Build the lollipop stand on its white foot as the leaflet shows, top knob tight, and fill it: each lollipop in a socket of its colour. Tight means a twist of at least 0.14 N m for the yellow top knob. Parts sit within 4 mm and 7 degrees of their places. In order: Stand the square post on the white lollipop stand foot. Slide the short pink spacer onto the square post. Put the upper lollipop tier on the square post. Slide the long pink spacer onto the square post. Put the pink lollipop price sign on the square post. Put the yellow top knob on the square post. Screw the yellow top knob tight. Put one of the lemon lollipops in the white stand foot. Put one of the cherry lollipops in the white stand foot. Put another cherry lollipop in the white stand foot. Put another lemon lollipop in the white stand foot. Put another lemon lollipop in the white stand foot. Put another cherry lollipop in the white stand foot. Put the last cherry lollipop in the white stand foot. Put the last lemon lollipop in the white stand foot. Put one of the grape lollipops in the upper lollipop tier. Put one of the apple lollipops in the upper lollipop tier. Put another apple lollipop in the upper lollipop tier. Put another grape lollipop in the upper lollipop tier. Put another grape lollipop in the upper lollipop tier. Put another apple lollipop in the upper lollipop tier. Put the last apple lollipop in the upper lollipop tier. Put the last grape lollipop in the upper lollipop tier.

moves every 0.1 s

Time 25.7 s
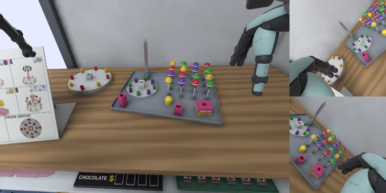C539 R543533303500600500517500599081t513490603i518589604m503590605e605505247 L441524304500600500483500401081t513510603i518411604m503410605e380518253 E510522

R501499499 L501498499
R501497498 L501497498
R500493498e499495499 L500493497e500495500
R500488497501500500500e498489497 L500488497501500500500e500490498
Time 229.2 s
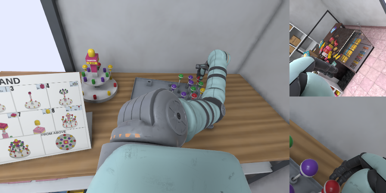C544 R591618416500600500515500599022t512520605i521555606m505555606e563587327 L401527162499600500600501492081t513510603i518411604m503410605e461519106 E415544

Rt501506499i499498499m500498499
Rt501510497i499497498m500497497
Rt501512496i499495498m500495497
R500497499t501511497
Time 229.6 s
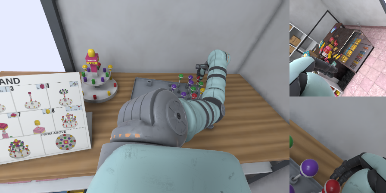C544 R591618416500600500515500599020t513522604i520555605m505555605e563587327 L401527162499600500600501492081t513510603i518411604m503410605e461519106 E415544

R500489499t501511498i499494499m500494499
R500480499
R499471499500497500500
R498463498500494500500
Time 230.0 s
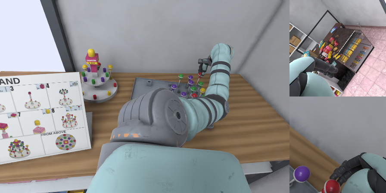C544 R591609416500600500512500599020t513522605i520555606m505555606e565584327 L401527162499600500600501492081t513510603i518411604m503410605e461519106 E415544

R493456496500492500500
R486453492500491500500
R475459485500490500500e507494495
R465470479500489501500
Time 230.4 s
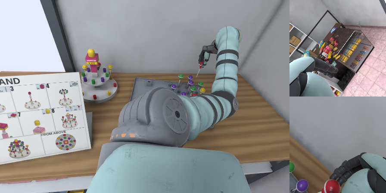C544 R582591411501600501498499600020t513522605i520555606m505555606e568579326 L401527162499600500600501492081t513510603i518411604m503410605e461519106 E415544

R458484476499488501500
R454495475499488500500
R451501477499488501500t500511497m500494497
R450502480499487501500e498513491
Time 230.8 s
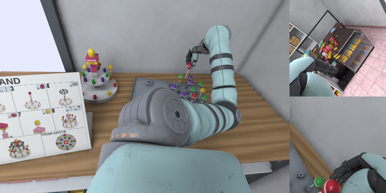C544 R562590401502600501480500598020t513522605i520555606m505555605e570584318 L401527162499600500600501492081t513510603i518411604m503410605e461519106 E415544

R450503483499487501500e495513496
R449504484498487501500e496509498
R448503486498487501500e496505502
R448503487499487501500e495505504
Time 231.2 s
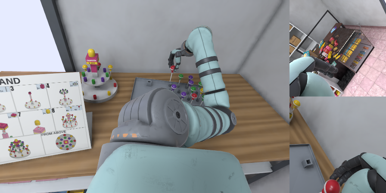C544 R540591395502600500462501592020t513522605i520555606m505555605e569588317 L401527162499600500600501492081t513510603i518411604m503410605e461519106 E415544

R447503488499487502500e494505506
R447502488499487501500e492504510
R447502489500487501500e490503513
R447503490500487501500e488503515
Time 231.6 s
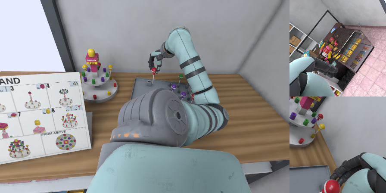C544 R518593390502600500445501583020t513522605i520555606m505555605e565590321 L401527162499600500600501492081t513510603i518411604m503410605e461519106 E415544

R447502490499487501500e485504518
R448502490499487501500
R447503491500487501500
R447502491500487501500e479502522
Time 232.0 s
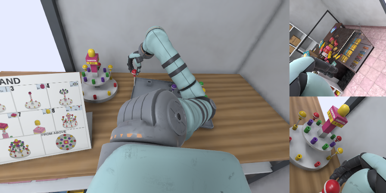C544 R494595386502600500429502571020t513522605i520555606m505555605e559590330 L401527162499600500600501492081t513510603i518411604m503410605e461519106 E415544

R448502490500487500500e475502523
R448502490500488500500e474501523
R448503491500489501500t499511497m500495498e471501522
R448504491500489501500e469501521
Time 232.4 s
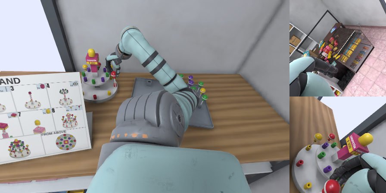C544 R472597381503600500418502557020t512522604i520555606m505555605e547590340 L401527162499600500600501492081t513510603i518411604m503410605e462519106 E415544

R449506490500489501500e467503518
R451509490500489501500e466506515
R458513492500491501500e470509509
R468517495500493501500
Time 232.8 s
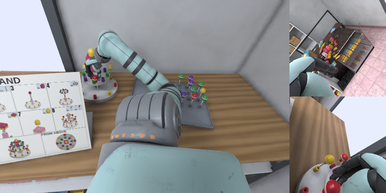C544 R452602378503600500410503544020t511522604i520555606m505555605e534592347 L401527162500600500600500492081t513510603i518411604m503410605e462519106 E415544

R483516497500495501500
R495512498
R500506498
hold
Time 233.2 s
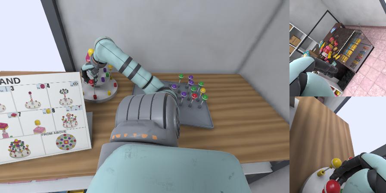C544 R449607377503600500409502541020t511522604i520555606m505555605e530596346 L401527162499600500600501492081t513510603i518411604m503410605e462519106 E415544

hold
hold
hold
R501498500t502511497
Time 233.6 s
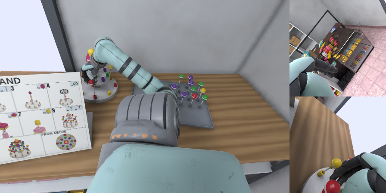C544 R449607377502600500409502541020t511522604i520555606m505555605e530596346 L401527162500600500600500492081t513510603i518411604m503410605e462519106 E415544

R503498500
R503498500
hold
hold
hold
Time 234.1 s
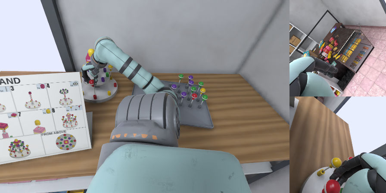C544 R449607377502600500409502541020t512522604i520555606m505555605e530596345 L401527162500600500600500492081t513510603i518411604m503410605e462519106 E415544

R501498500500500501500
R500499502499500503500
R500501502498500503500
R501502501
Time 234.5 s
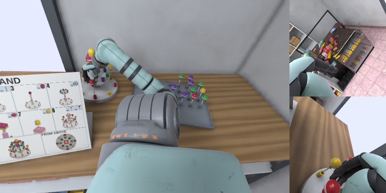C544 R449608378499600498409500541020t512522604i520555606m505555605e530597345 L401527162500600500600500492081t513510603i518411604m503410605e462519106 E415544

R501503500500500501500
R501503499
R501503499
R501504500
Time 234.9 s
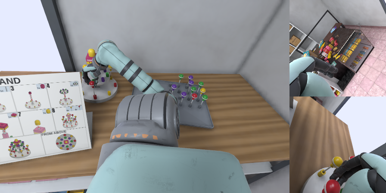C544 R449610378499600498409500541020t512522604i520555606m505555605e530599343 L401527162500600500600500492081t513510603i518411604m503410605e462519106 E415544

R501504500
R501504499
R501504499
R501503499e498505496
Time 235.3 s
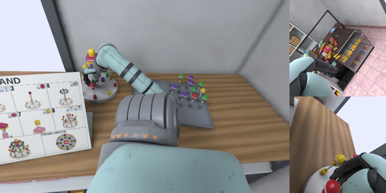C544 R449613378499600498409500541020t512522604i520555606m505555605e530600342 L401527162500600500600500492081t513510603i518411604m503410605e462519106 E415544

R501502500t500506499i500497499m500497499
Rt499500500i500499500m500499500
Rt500499500i500501500m500501500
Rt500499500i500502500m500502500
